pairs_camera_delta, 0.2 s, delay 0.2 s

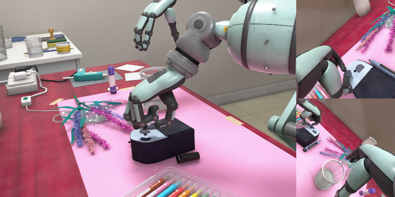R 36 -157 911, 7 94 34, -82 25 -52, 96, tips 15 -12 123, 21 106 124, 4 106 125, -13 107 122. L 5 65 650, 4 94 34, 99 -8 13, 6, tips 18 -31 107, 19 -60 108, 6 -44 69, -10 -41 61. Camera 350, -7 -94 -34

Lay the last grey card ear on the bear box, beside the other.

R: position x=+0 y=+0 z=+0 | L: position x=+1 y=+22 z=+7 rotation rx=-0.2 ry=-0.6 rz=-0.1 grip=-2 thumb thumb_x=+0 thumb_y=-1 thumb_z=-1 index index_x=+0 index_y=+2 index_z=-1 middle middle_x=+0 middle_y=+0 middle_z=+0 ring ring_x=+0 ring_y=+0 ring_z=+0
